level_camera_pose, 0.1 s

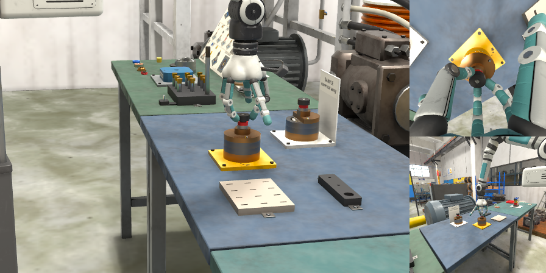R 100 424 1600, 0 100 -1, -99 0 -13, 29, tips 0 -23 146, 111 -36 131, 13 18 146, -13 18 147, -110 -36 132. Base. Camera 542, 1 29 96, 100 -2 0
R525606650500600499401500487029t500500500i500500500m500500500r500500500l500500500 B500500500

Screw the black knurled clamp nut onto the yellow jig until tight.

R525606650501600500400501495014t500509496i494501505m496495497r504494497l506502505
